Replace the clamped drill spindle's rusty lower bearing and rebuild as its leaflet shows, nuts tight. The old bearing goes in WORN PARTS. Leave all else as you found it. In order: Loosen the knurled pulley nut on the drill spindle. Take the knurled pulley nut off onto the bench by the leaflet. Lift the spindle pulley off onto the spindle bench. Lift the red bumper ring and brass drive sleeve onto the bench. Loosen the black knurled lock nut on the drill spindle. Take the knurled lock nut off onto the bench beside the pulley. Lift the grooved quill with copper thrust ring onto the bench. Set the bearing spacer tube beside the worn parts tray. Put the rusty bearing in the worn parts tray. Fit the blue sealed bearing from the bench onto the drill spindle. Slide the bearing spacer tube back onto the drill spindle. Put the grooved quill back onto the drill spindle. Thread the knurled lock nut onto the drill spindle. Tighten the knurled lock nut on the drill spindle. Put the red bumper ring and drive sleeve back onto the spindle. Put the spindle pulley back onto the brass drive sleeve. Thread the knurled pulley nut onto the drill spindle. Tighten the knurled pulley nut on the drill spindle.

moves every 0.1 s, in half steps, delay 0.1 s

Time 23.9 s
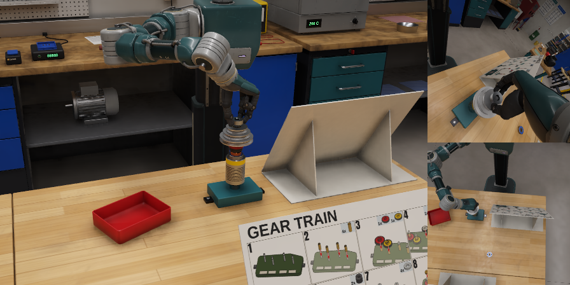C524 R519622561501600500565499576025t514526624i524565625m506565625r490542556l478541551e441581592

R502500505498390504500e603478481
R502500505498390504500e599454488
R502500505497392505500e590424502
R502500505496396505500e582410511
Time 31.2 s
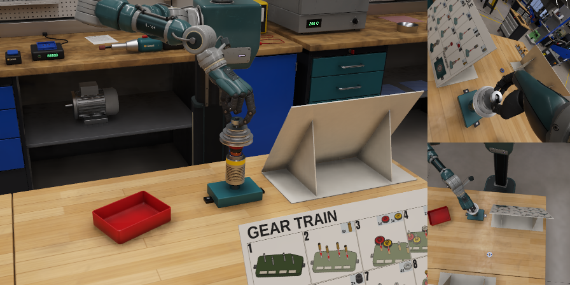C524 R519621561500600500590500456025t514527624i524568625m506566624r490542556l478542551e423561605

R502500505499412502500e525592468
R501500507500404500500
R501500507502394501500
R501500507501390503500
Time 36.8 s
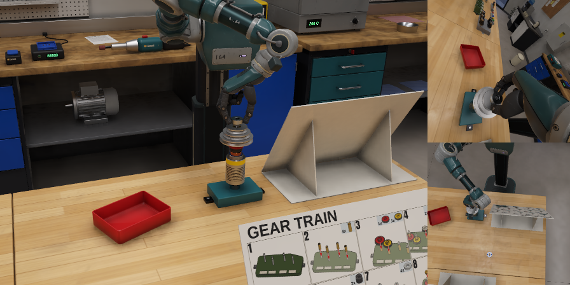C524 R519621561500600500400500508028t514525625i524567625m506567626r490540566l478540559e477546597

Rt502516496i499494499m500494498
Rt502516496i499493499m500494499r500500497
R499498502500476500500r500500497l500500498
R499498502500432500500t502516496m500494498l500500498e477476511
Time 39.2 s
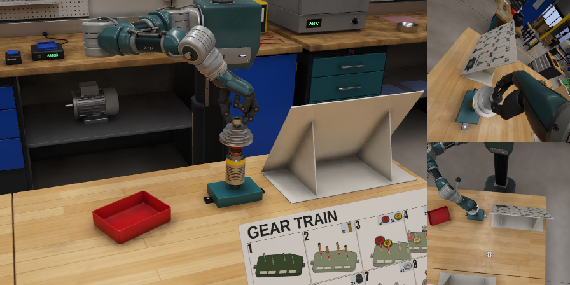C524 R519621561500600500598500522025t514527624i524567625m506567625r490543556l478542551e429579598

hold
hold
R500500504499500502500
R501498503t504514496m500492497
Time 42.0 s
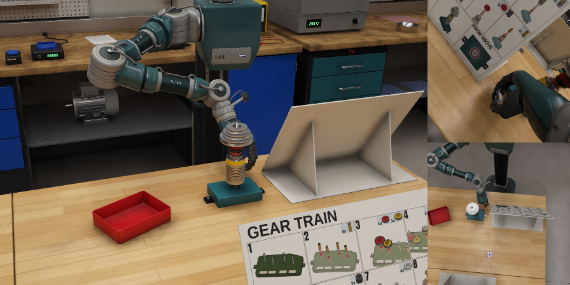C524 R525670593500600500567500426025t516527624i523567625m506566624r490543556l478542551e430598599

R502510501
R502522501
R501522503
R501514503
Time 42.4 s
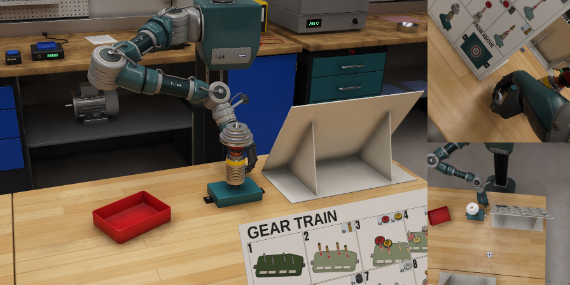C524 R525672593500600500567500426025t515527624i523567625m506566624r490543556l478542551e430599599

R501512503
R502510501
hold
hold
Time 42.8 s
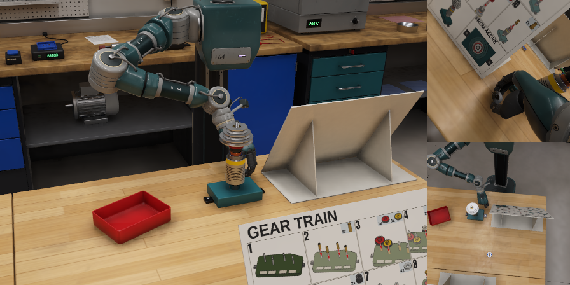C524 R525675593500600500567500426025t515527624i523567625m506566624r490543556l478542551e430601599

Rt500508498i500496499m500497499
Rt501500500i500499500m500499500
Rt500499500i500501500m500501500
R501502503t500499500i500502500m500502500
Rt500499500i500503500m500503500
Rt500498500i500503500m500503500
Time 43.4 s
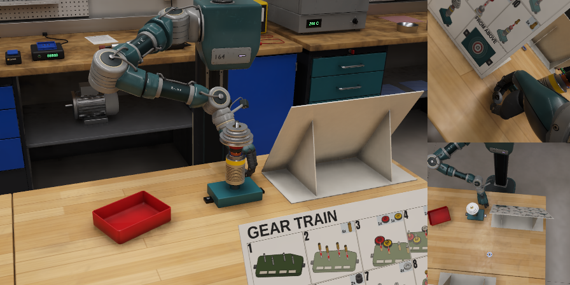C524 R525675593500600500567500426028t515524625i524568625m506567624r490543556l478542551e430601599

R501500503t500491499i500508500m500508500r500500503l501498502
Rt500490500i500506500m500508501r500499504l501497503
Rt500491500i500505500r500498507l500498505
Rt500498500m501503501r500499504
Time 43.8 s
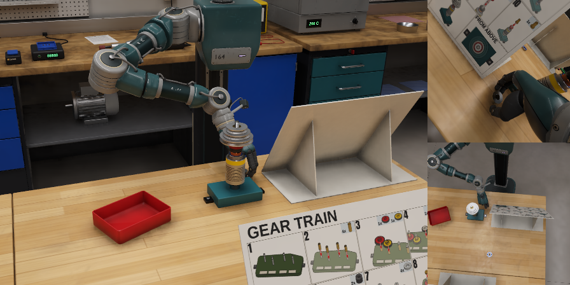C524 R525675593500600500567500426042t515518624i524575625m506574624r490542558l479540553e430601599

R501486503t500501500r500500504l500500503
R501466503t500502500r500500502
R501438503t500502500r500500502l501500502e493458497
R503414504r500500502e491444496
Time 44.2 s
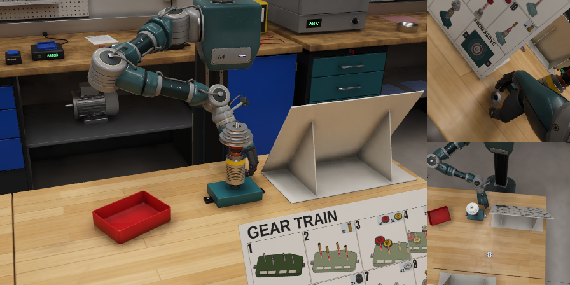C524 R525672593500600500567500426046t515516624i524577625m507577625r490541563l478539557e430600599

R503398499500502500500t500495500i500506500m500506500r500500502l500500502e487436498
R499394493500504500500t500489500i500512500m500512500e488436503
R496394485500508500500t500486500i500514500m500514500r500499501l500500501
R496394476500512500500t500490500i500509500
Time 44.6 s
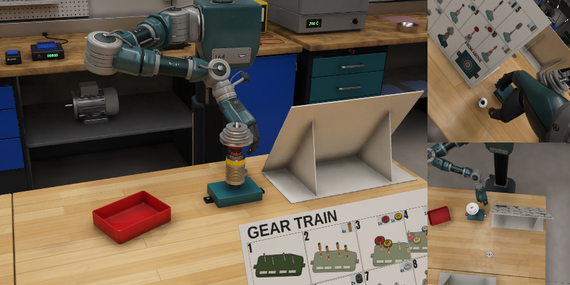C524 R525651592500600500566500425055t515512624i524582625m507582626r490541566l478539559e428586599

R495396469500514500500
R495398464502514501500e496444509
R492404456502514501500e495446511
R490414442499514502500e493458510
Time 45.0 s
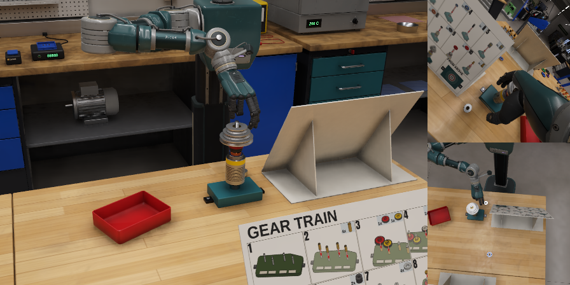C524 R524629585501600500558500419074t515502624i524591625m507592625r490540566l478539559e426574601

R488440425499512502500e492478507
R484470410e494498504
R486506420500504500500e496512500
R490540451
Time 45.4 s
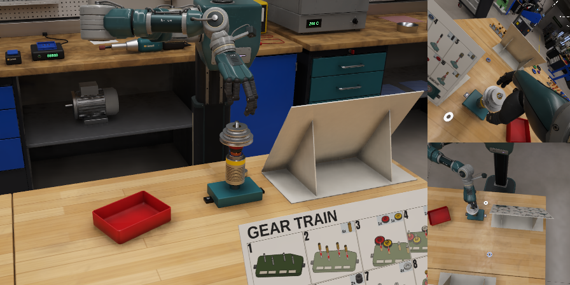C524 R520615568500600500552501414074t515502624i524591625m507592625r490540566l478539559e425569602

R498552481
R502542496
R503526504
hold
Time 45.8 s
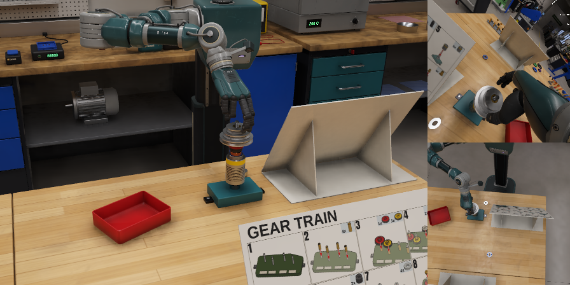C524 R519624561500600501551501414074t515502624i524591625m507592625r490540566l478539559e425573601

R501502503
hold
Rt500506500i500494500m500494500
Rt500512500i500488500m500489500
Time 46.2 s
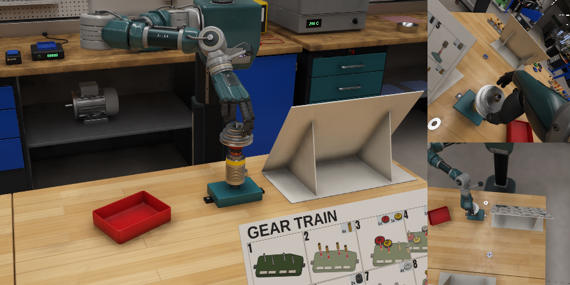C524 R519626561500600500551500414074t515502624i524591625m507592625r490540566l478539559e425574601

Rt500512500i500488500m500488500
Rt500511500i500488500m500488500
Rt500510500i500495500m500495500
Rt500499500i500499500m500499500
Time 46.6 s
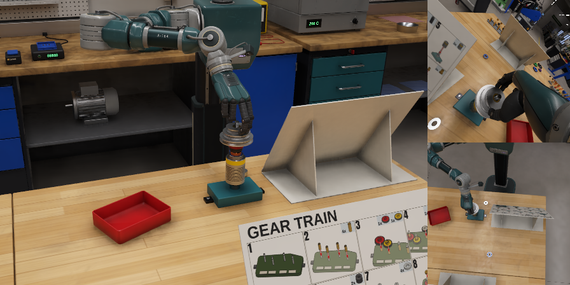C524 R519626561500600500551500414051t515513625i524579626m507579626r490540566l478539559e425574601

Rt500509499i499496499m500496498r500500499l501500499
Rt501519497i499491498m499491497r500500497l501500497
Rt502526495i499487498m499488497
Rr500500497
Rt502527495i499485498m500486497r500500497l501500497
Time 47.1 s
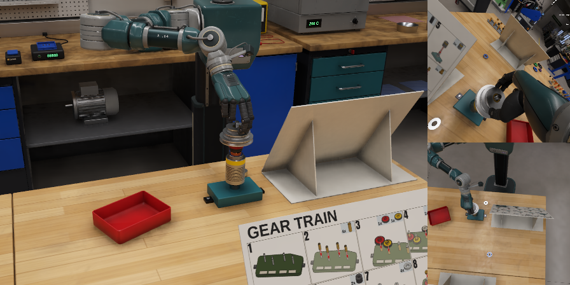C524 R519626561500600500551500414049t515514624i524578625m506578625r490540563l479539557e425574601

hold
Ri498485498r500500497
Rr500500497l500500498
hold
